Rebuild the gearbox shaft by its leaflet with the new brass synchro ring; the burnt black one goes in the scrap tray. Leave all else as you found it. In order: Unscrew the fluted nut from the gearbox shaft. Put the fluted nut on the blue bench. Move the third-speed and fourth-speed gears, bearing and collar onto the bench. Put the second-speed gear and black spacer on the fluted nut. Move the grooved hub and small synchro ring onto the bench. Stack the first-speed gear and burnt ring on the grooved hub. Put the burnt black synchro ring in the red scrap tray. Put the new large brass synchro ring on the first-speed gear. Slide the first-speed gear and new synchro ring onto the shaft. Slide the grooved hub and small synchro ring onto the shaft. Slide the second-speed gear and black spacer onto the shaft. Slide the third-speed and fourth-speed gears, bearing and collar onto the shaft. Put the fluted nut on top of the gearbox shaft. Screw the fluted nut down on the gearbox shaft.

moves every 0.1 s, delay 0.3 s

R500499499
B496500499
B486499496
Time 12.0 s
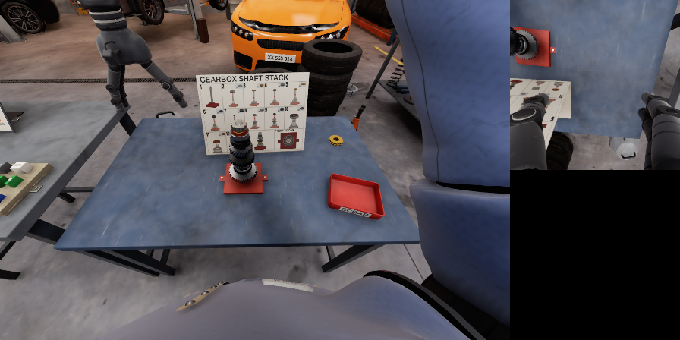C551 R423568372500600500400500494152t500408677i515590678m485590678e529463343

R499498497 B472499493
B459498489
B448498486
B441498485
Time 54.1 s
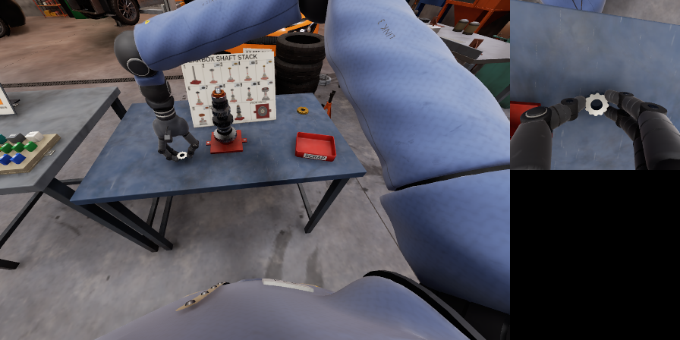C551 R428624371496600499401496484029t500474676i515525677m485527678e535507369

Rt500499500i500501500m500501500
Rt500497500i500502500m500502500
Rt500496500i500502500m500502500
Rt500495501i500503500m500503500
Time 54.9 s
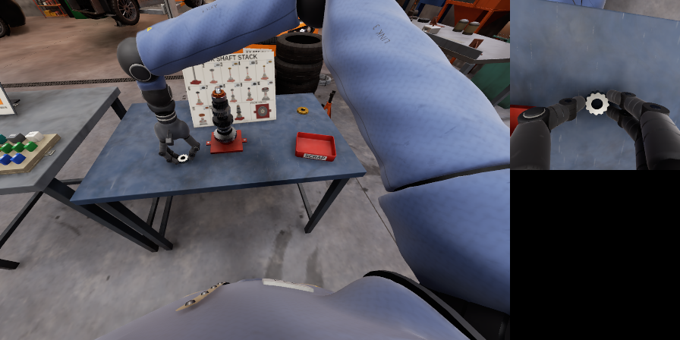C551 R428627371496600499401496484037t500471675i515530678m485532678e535508370

hold
Rt500496501
Rt500496501
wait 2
R500494499t500493502i500502500m500502501
R501486499t500492502i500503500
R503477500t500497501e505486496
R506472500t500498500i500505500m500505500
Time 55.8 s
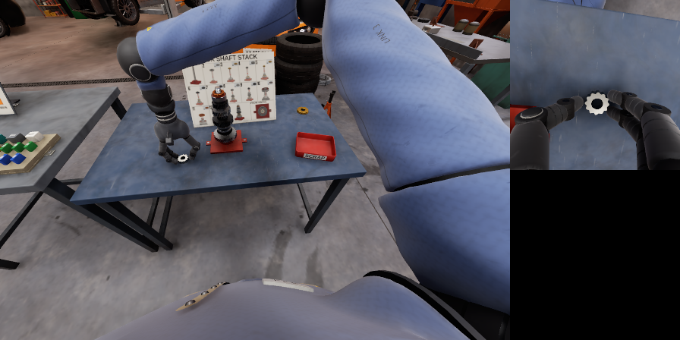C551 R428626371497600499401496484043t500466676i515531678m485532677e535508370

R515465502t500491499i500513500m500513500
R524461504t500485499i500517500m500517500
R531458505500500499500e531474493
R533458505t500493500e530462485
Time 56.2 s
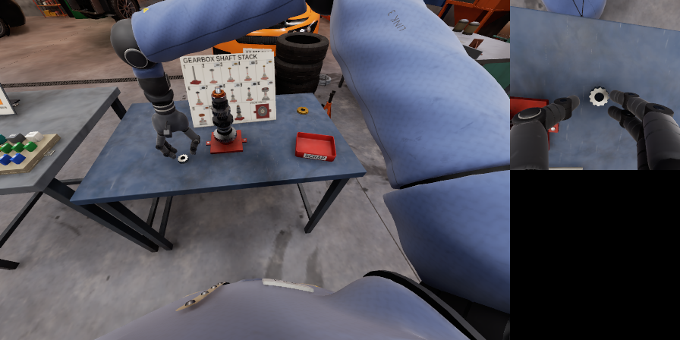C551 R432615372496600499401496484056t500459677i515538678m485538678e540500368

R533457504500500499500i500503500e530456480
R534457505e531463481
R534458505m500501500e532472484
R533459506
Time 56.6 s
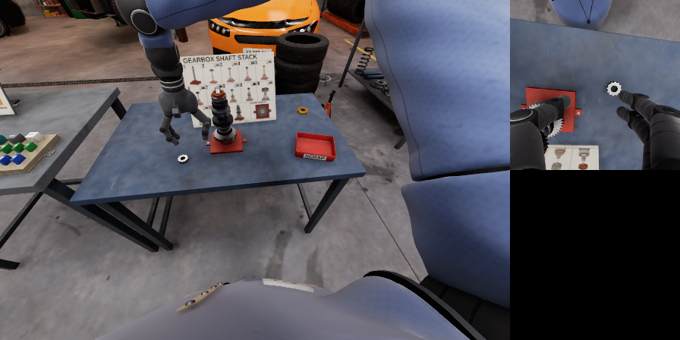C551 R445598374496600500401497484081t500447677i515551678m485551678e554485362

R532459506500500499500
R532461506e525473480
R527470508e518469476
R522479513e512478482
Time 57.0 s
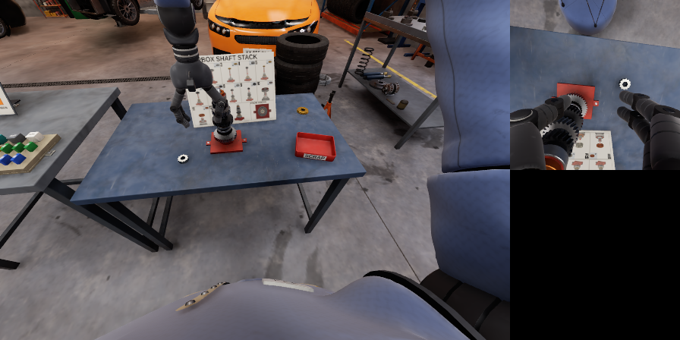C551 R459580377496600500401496484082t500447677i515551678m485551678e568474355

R515496520
R508511526
R502525529
R497531530500500499500t500503500i500498500m500498500
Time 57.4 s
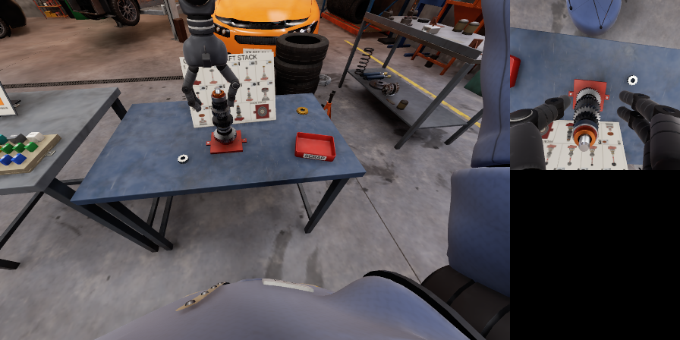C551 R469572383497600500401497484082t500447677i515551678m485551678e575466349

R495527524t500504500i500497500m500497500e486517513
R495519516t500502500i500498500m500498500e489511509
R497512510
R498509507
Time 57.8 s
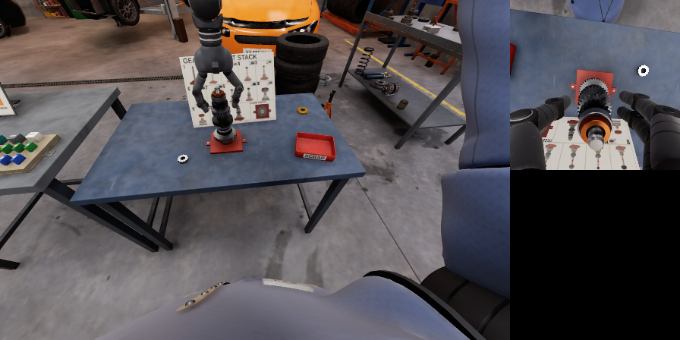C551 R469583394498600499401498484078t500449677i515550678m485550678e571473354

R498505504
hold
hold
Rt500503500i500497500m500497500
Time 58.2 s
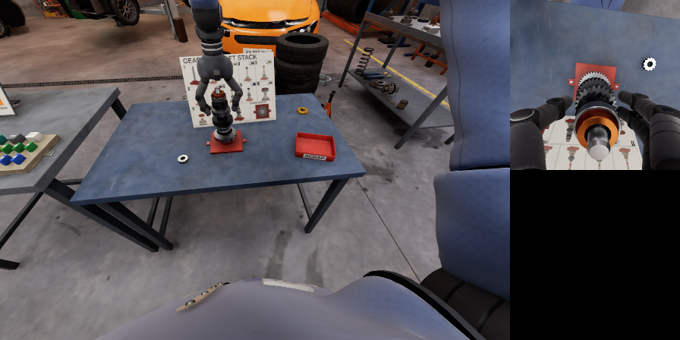C551 R469588398498600499401498484077t500450677i515549678m485549678e569475356

Rt500512500i500488500m500488500
Rt500512500i500488500m500488500
Rt500507500i500488500m500488500
Rt500508498i500497499m500495499
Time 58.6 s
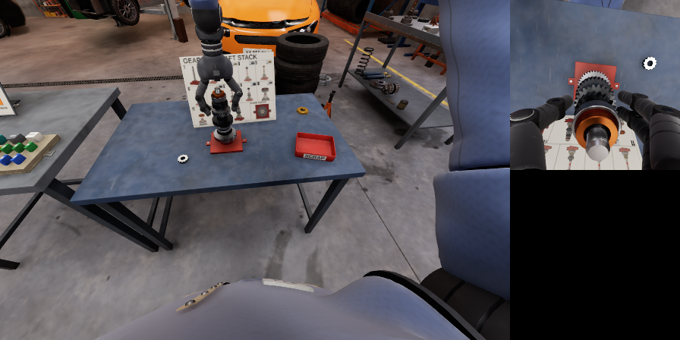C551 R469588398498600500401498484069t500454677i515545678m485545678e569475356

Rt500518495i500490497m500488497
Rt500527493i500483496m500482496
Rm500481496
Rt500528493i500481496m500479495
hold
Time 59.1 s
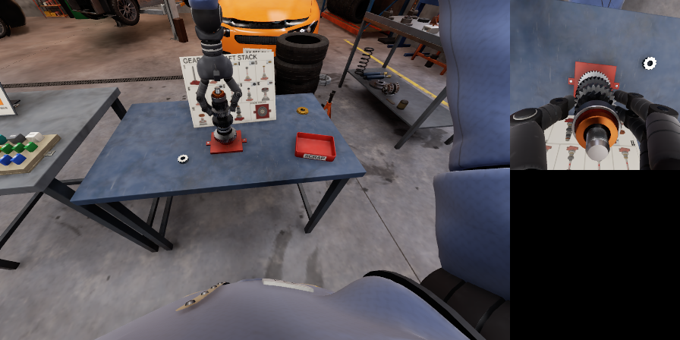C551 R469588398498600500401498484063t500456676i515541678m485542678e569476356

Rt500527493
R499498499
R499493499
R499487499
R499473499
R499459498
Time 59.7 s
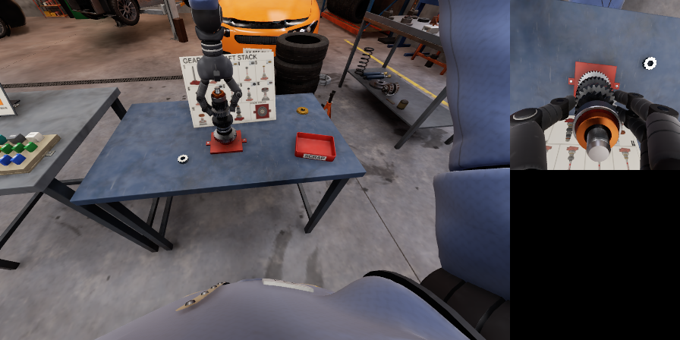C551 R469588398498600499401498484062t500457676i515541678m485542678e569475356

R499446498e494469478
R499443499e488460470
R498446498e489465472
R499455495e493477480
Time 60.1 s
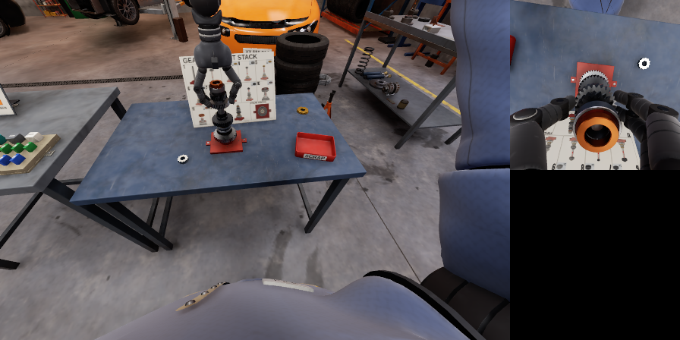C551 R469575398498600499401498484062t500457676i515541678m485542678e569468350

R501468488e501485486
R502480478e507490490
R503490464e514494493
R503498452e519497495
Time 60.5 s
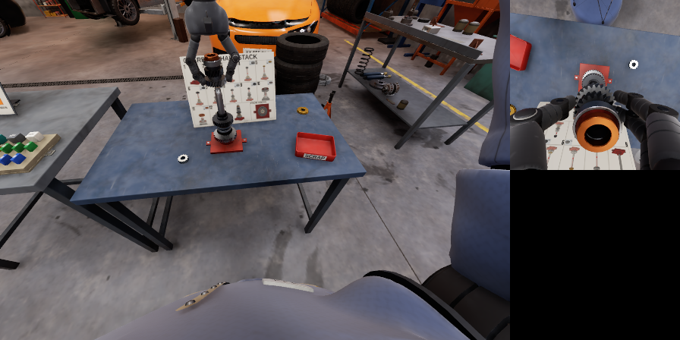C551 R469557396498600500401498484062t500457676i515541678m485542678e567456340

R503507447e520501498
R503515449e518505502
R503526455e514511508
R502534462e510516514
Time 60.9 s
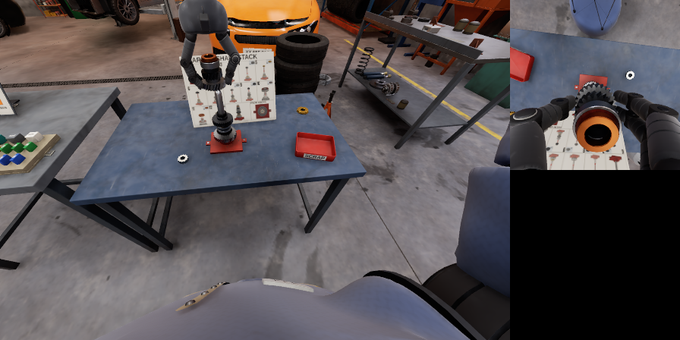C551 R471557379498600500401498484062t500457676i515541678m485542678e575454338

R501542470e505521518
R501546478e501524520
R501549486e498527522
R500549492e496529523
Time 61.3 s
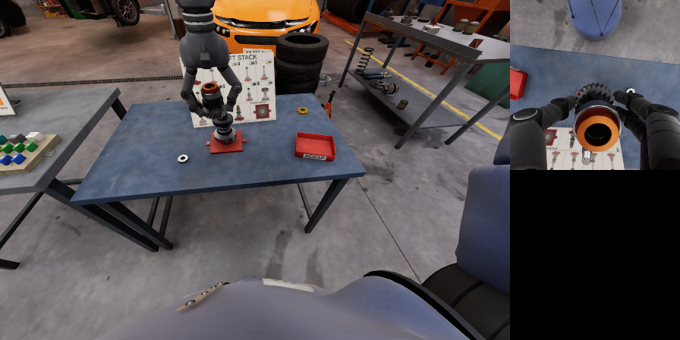C551 R472573363498600500401498484062t500457676i515541678m485542678e579460343

R500550496e494530523
R499550497e492531523
R499550498e491531522
R499548499e492532521
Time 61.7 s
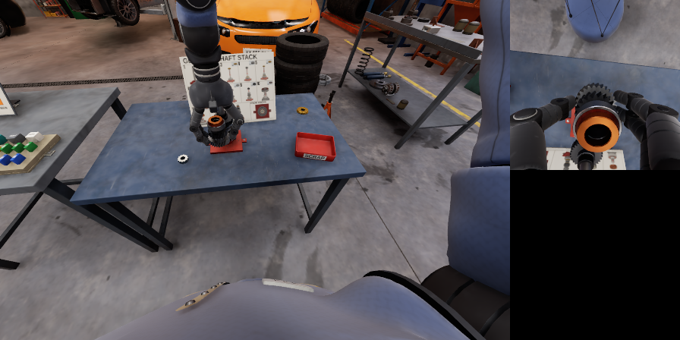C551 R472595359498600499401498484062t500457676i515541678m485542678e576471352

R500539499e497535520
R500527499
R500513499
R499502498
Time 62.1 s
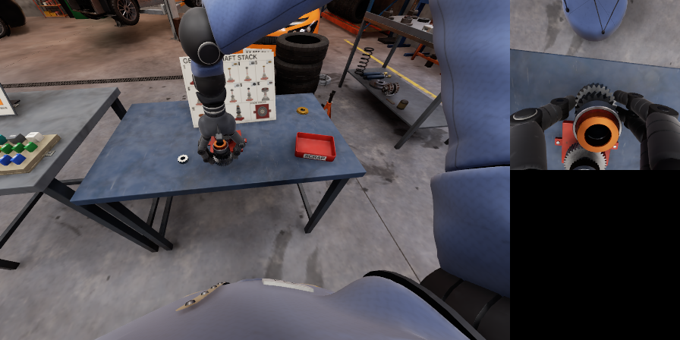C551 R472617359498600499401498484062t500457676i515541678m485542678e573485361

R499497498
hold
hold
R500499500
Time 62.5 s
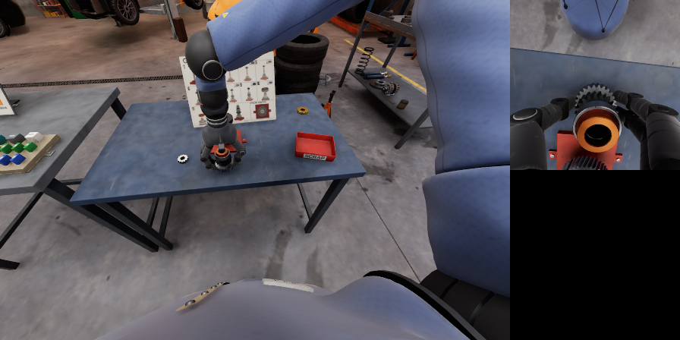C551 R472621358498600499401498484062t500457676i515541678m485542678e572489363

R499503500
R499505500
R499505499
R500504499
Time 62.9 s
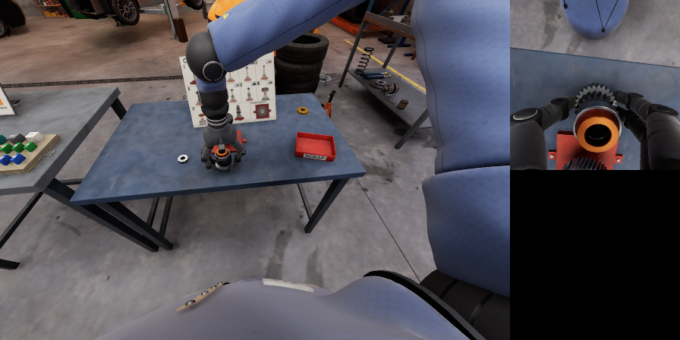C551 R472623359498600499401498484062t500457676i515541678m485542678e572490364

R500506499t500521496i500486498m500484497
Rt500507499i500495499m500494499
Rt500499500i500501500m500501500
Rt500498500i500502500m500502500
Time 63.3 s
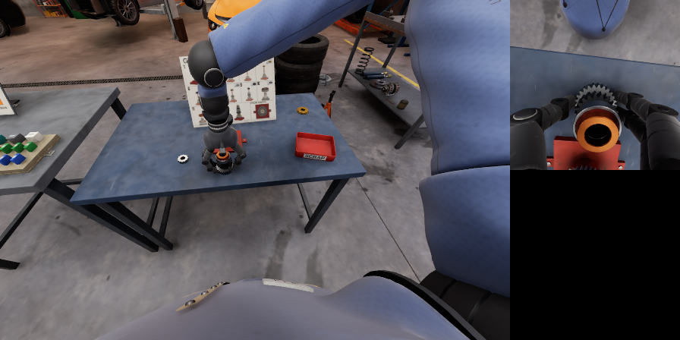C551 R472627359498600499401498484062t500457676i515541678m485542678e572493365

Rt500497500i500503500m500503500
Rt500497500i500504500m500504500
Rt500495500i500506500m500505500
hold
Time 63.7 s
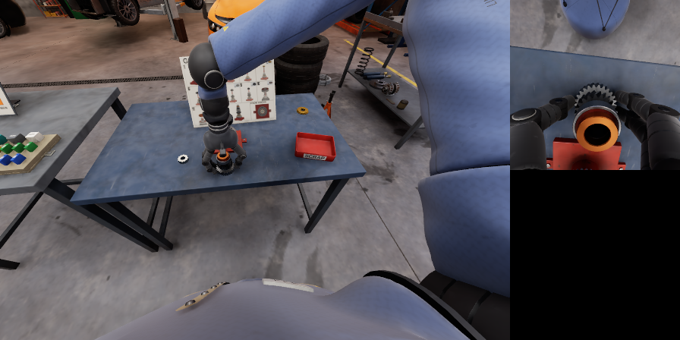C551 R472626359498600500401498484068t500454676i515543678m485545678e572493365

Rt500498500m500502500
hold
hold
R499499499
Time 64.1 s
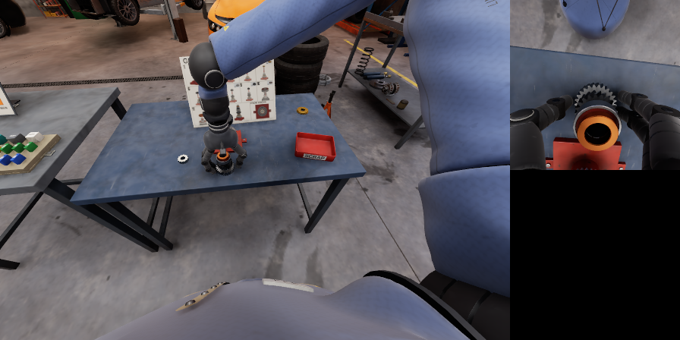C551 R472626359498600500401498484077t500450676i515549678m485549678e572493365

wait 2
R499492499t500497500i500503500m500503500
R499483499
R499470499t500498500i500502500m500502500e506481490
R500461499e508475486
R499456499
R499458500t500496500i500504500m500504500
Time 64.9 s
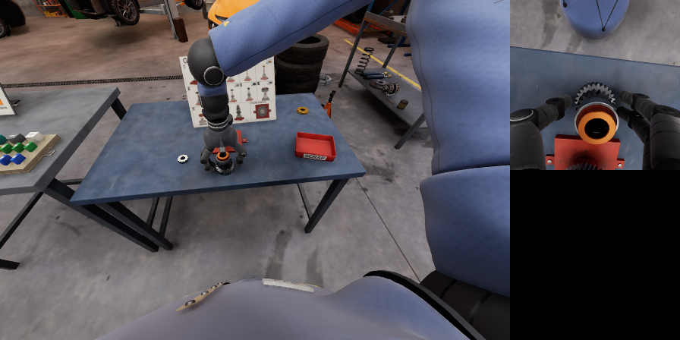C551 R472622359498600500401498484081t500447676i515551678m485551678e573489363

R499462505503501500500t500493500i500507500m500507500
R499464511506501501500i500507500e509478485
R499463520510500503500t500496500m500504500e512476482
R499460527514500504500
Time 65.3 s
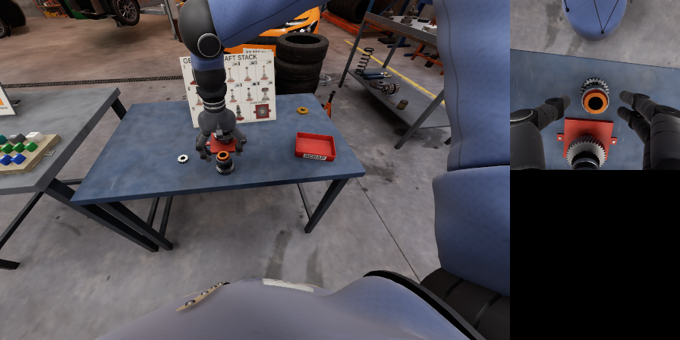C551 R472605359497600500401497484085t500445677i515553678m485553678e577479357

R499464533516501504500
R498473536515501504500
R497491538511501503500e505500499
R496507538508500503500e500510507
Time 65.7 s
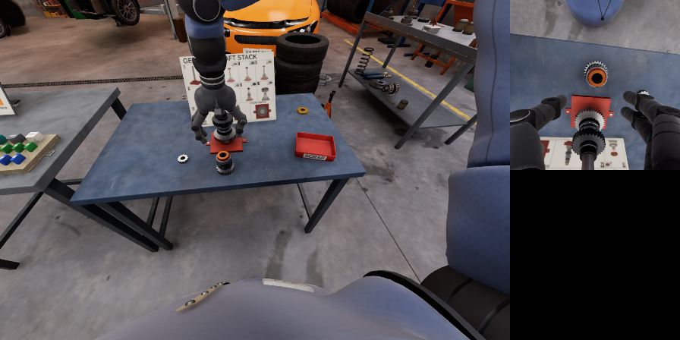C551 R472589369493598516401496484095t500440677i515558678m485558678e582469349

R494524536505500502500e495519515
R494532534t500503500i500497500m500497500e492524519
R495530526t500506500
R496522518t500503500i500497500
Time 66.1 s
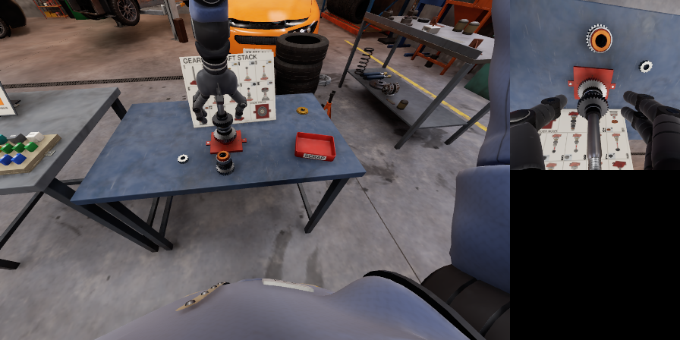C551 R471587386489595530402493484096t500440677i515558678m485558678e582471351

R498514511t500504500i500496500m500497500
R498510507501500500500t500499500i500499500m500499500
R498505504
hold
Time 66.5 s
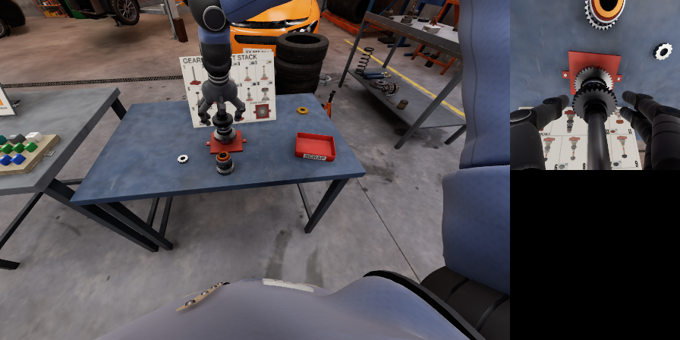C551 R469599396488595531402493484089t500444677i515556678m485556678e579479356

hold
Rt500504500i500496500m500496500
Rt500512500i500488500m500488500
Rt500512500i500488500
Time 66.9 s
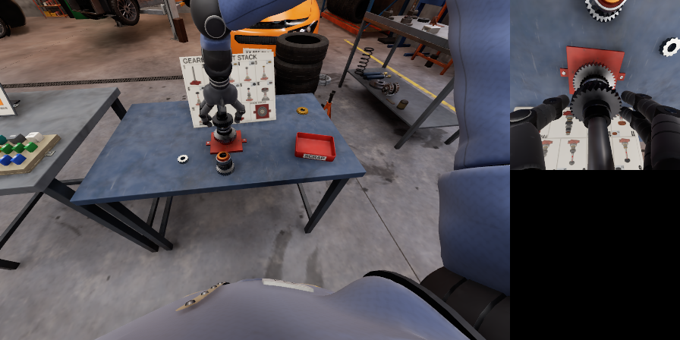C551 R469601398488594531402493484088t500444677i515555678m485555678e578480357

Rt500501500i500500501m500500499
Rt500508499i500494499m500494499
Rt500519497i500486498m500486498
Rt500527495i500480497m500479497
hold
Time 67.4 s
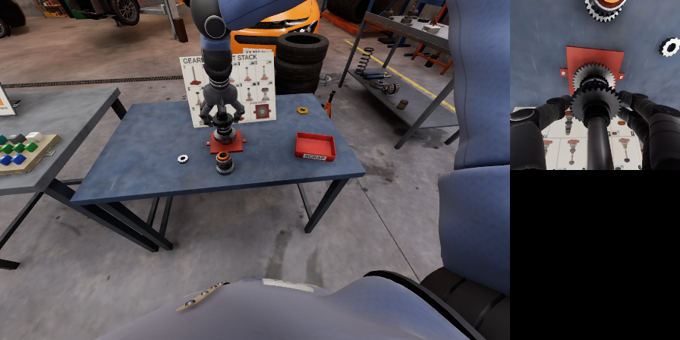C551 R469601398488594531402493484077t500450677i515549678m485549678e578480357

Rt500528495i500478497m500477497
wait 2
R499492499
R499484499
R499470499e504486490
R500455498e505479485
R500446497e506476482
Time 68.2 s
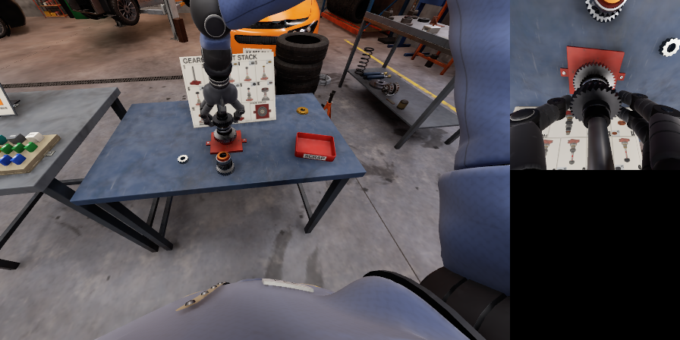C551 R469599398488594531402493484075t500451677i515548678m485548678e579479356

R499444498e505476482
R499444499e503477481
R499445498e502478481
R496452496e499481484
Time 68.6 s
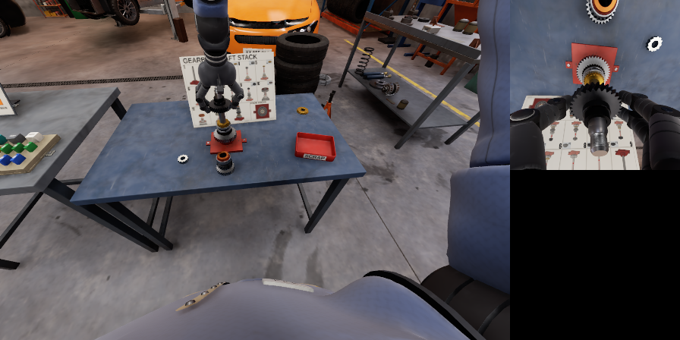C551 R469580398488594531402493484075t500451677i515548678m485548678e581469349

R492461494e494484488
R482475488e485489494
R471486482e476492498
R461495475e466494500
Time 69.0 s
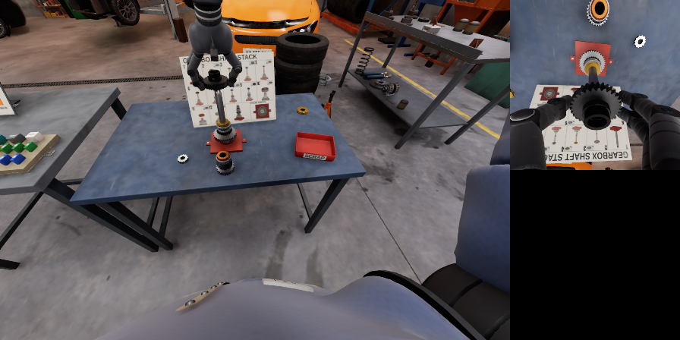C551 R468560397488594531402493484075t500451677i515548678m485548678e581460342

R454498469e460495500
R452503467e457499502
R454510468e457502503
R458521471e459508507
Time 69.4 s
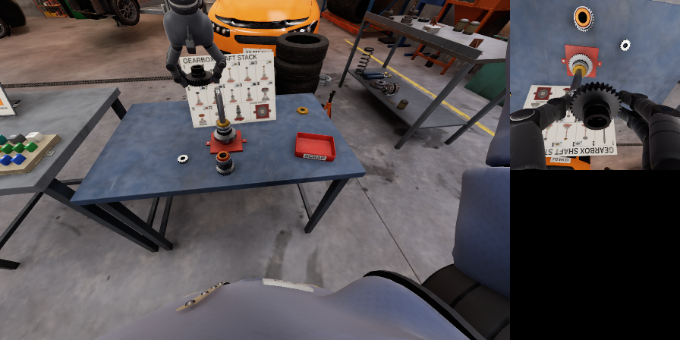C551 R453558388489594531401493484075t500451677i515548678m485548678e568456341

R462530474e460513510
R469540479e465519514
R477546484e470523516
R485551489e476527519
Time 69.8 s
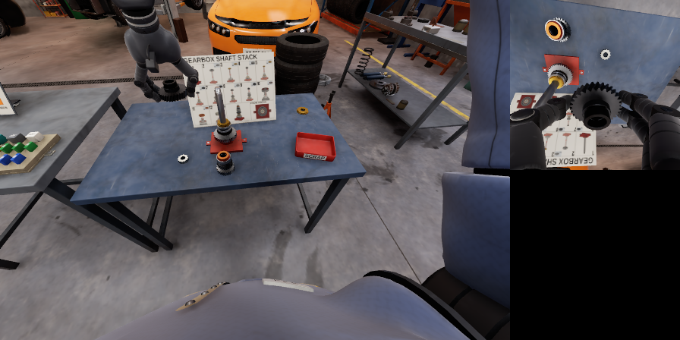C551 R435567376489594531401494484075t500451677i515548678m485548678e550458343

R491552493e481529520
R496553496e485531520
R499552497e488531519
R500542498e491527516
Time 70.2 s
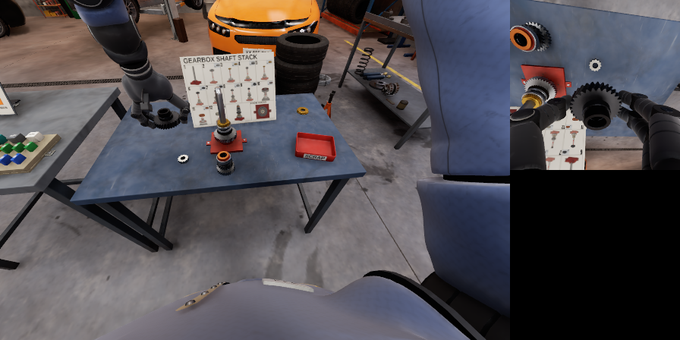C551 R428589371489594531401494484075t500451677i515548678m485548678e539469350

R501530499e494520511
R500515499
R500504498
hold
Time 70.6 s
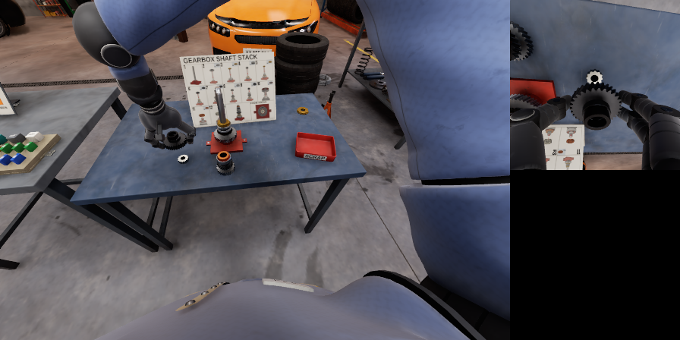C551 R428608371489594531401493484075t500451677i515548678m485548678e534479356

hold
hold
R500503499
R500511499
R500522499
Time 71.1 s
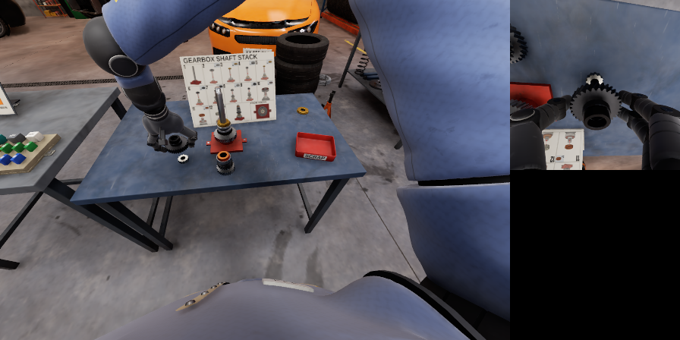C551 R428610371488594531402493484075t500451677i515548678m485548678e534480356

R500528499e491519509
R499526498e492518508
R500517498e494513505
R500510498e497510504
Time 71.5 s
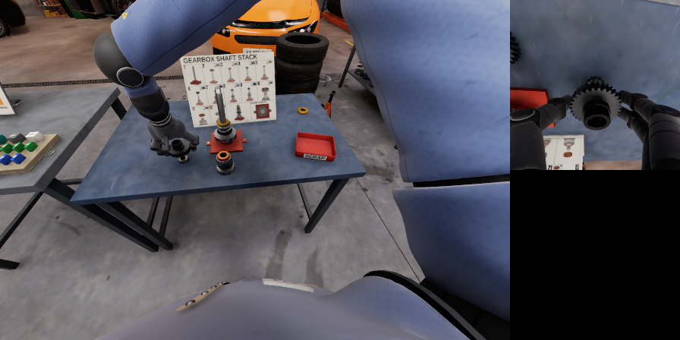C551 R428619371489594531402493484075t500451677i515548678m485548678e531486359

R500508499t500521497i500483498m500483498e498507503
R500504499t500507499i500494499m500494499e499505502
Rt500499500i500501500m500501500
Rt500498500i500502500m500502500
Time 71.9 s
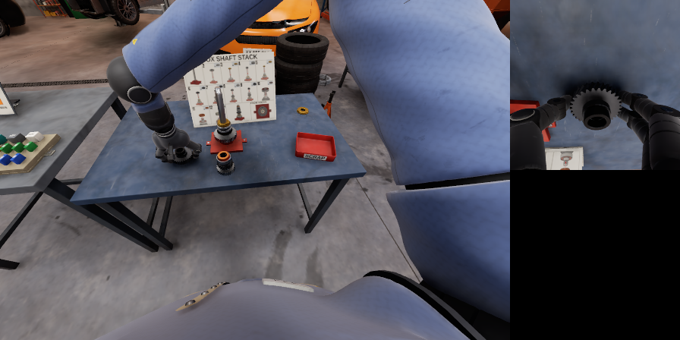C551 R428626371489594531402493484075t500451677i515548678m485548678e529490361

Rt500497500i500503500m500503500
Rt500496500i500504500m500504500
Rt500493500i500505500m500505500
Rt500493500m500503500
Rt500493500i500502500
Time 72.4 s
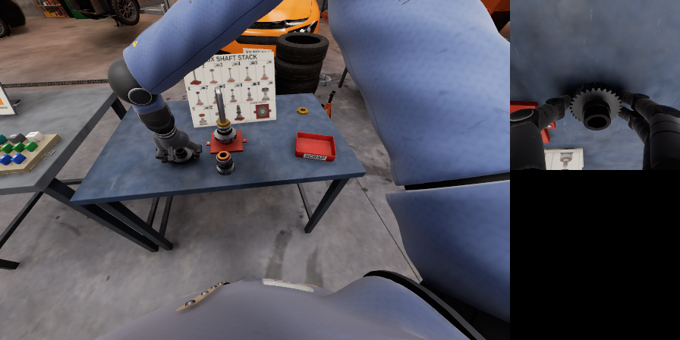C551 R428626371489594531401494484081t500448676i515552678m485552678e529490361

hold
Rt500496501
hold
hold
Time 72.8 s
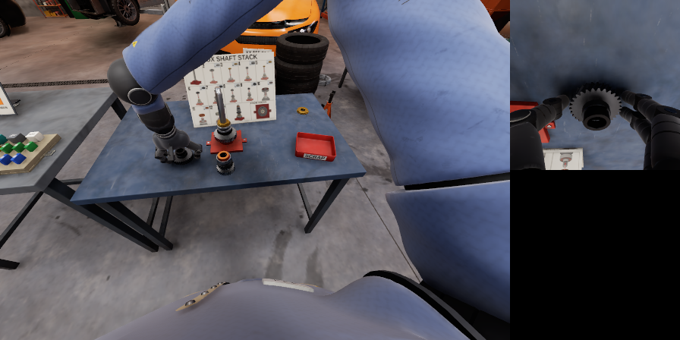C551 R428626371489594532401494484090t500442677i515555678m485555678e529490361

hold
R500494499t500494500i500504500m500504500
R500485499
R500471499t500498500i500503500
R501462499t500502500e511479491
R503463499
R508469500t500506500i500496500m500496500
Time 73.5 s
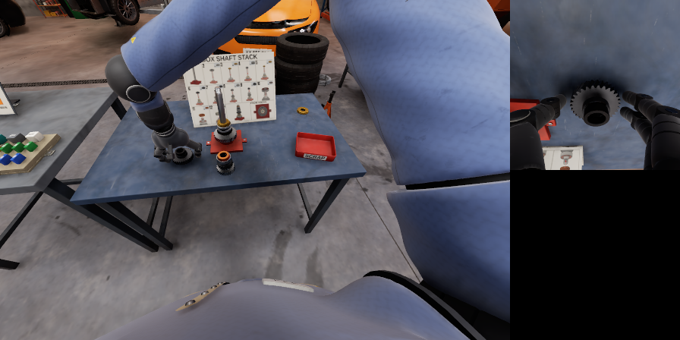C551 R428622371489594531402493484098t500437677i515558678m485558678e531486359

R521473503t500512500i500489500m500489500
R536472506t500506500i500496500m500495500e543482495
R545471507500500501500t500499500i500498500e552482494
R549471507t500503500i500496500m500496500e557485493
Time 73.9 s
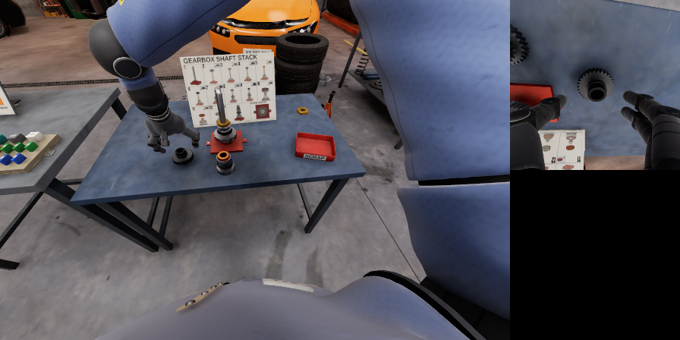C551 R430608371488594531402493484092t500442677i515556678m485556678e539478357

R550473507e558488492
R549474508501500500500m500496500e557490490
R545479511t500505499i500495499m500495499e552494491
R539486514t500513498i500489499m500489499e546499494
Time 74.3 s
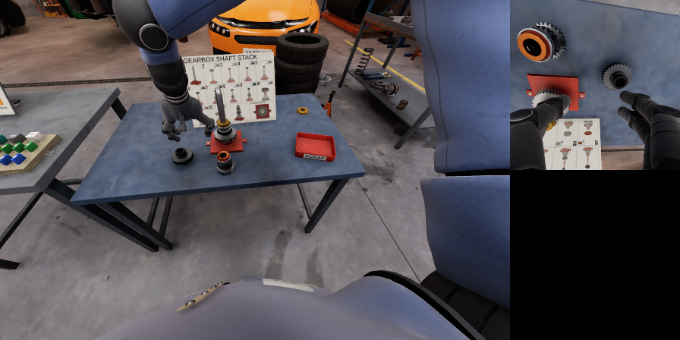C551 R449596375487594532402492484080t500447677i515550678m485550678e562471353

R528500520t500500499i500501500m500501500e532508501
R517513525500500500500t500496500e519515507
R506527530e505522514
R499532532t500504501i500496500m500496500
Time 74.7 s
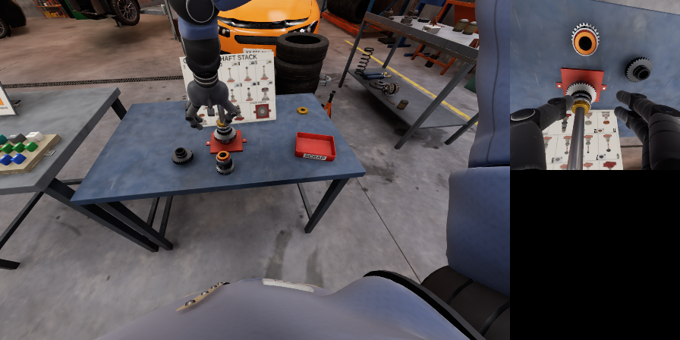C551 R467589380486593533402491483062t500457676i515542678m485542677e581470350

R495529526t500508500
R496521518t500503500i500497500m500497500
R497514512t500505499i500496499m500496499
R498509508t500499500i500499500m500499500
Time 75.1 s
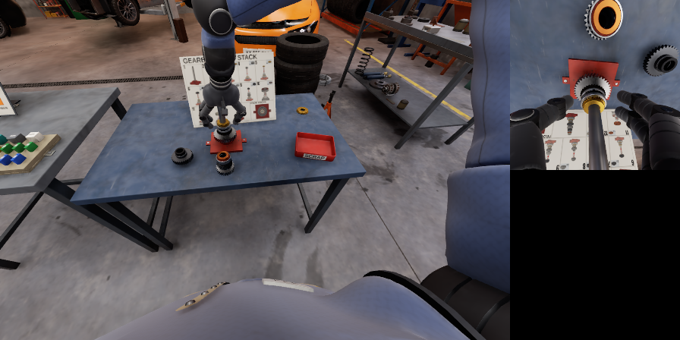C551 R470600393486594532402491483068t500454677i515545678m485545678e581479356

R498505504
hold
hold
Rt500504500i500496500m500496500
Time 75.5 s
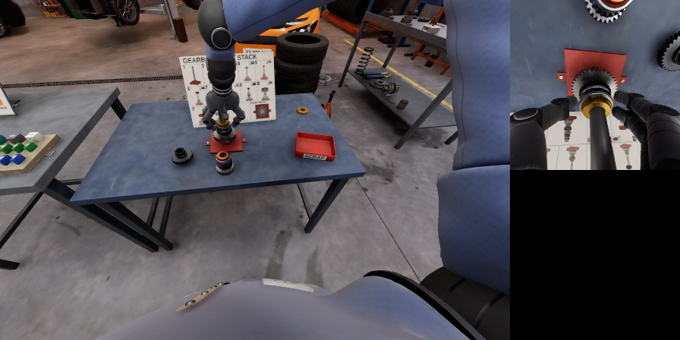C551 R469606398486594532402491483061t500458676i515541678m485541678e580483359

Rt500512500i500488500m500488500
Ri500488500m500488500
Rt500500499i500500499m500499500
Rt500509497i500495498m500493498
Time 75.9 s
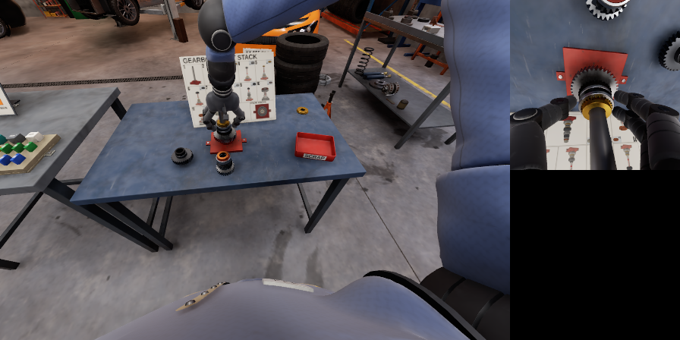C551 R469606398486593533402491483059t500459676i515540678m485540678e580483359

Rt500519494i500488496m500486496
Rt500523493i500483496m500481495
Ri500484496
Rt500524493i500481496m500478495
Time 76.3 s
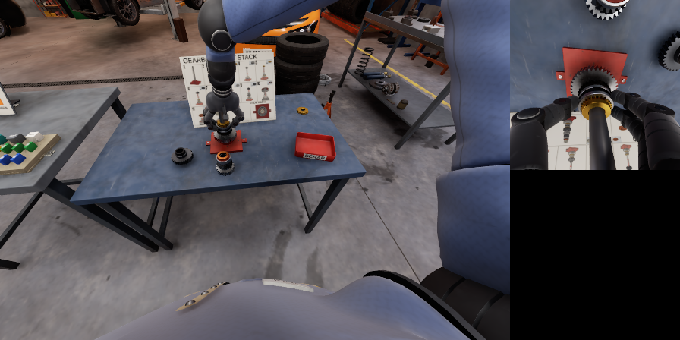C551 R469607398486593533402491483051t500463676i515536678m485537678e580483359

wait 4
R499497499
hold
hold
R499491499
R499484498e501491495
R499472498e503484490
R499460498e505481487
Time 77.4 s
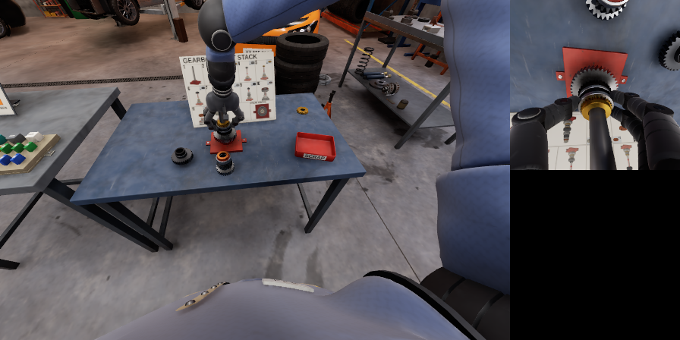C551 R469606398486594532402491483049t500464676i515534678m485536678e580483358

R500451499e507480485
R500447499e507477483
R499447499e505477482
R499446499e504478482
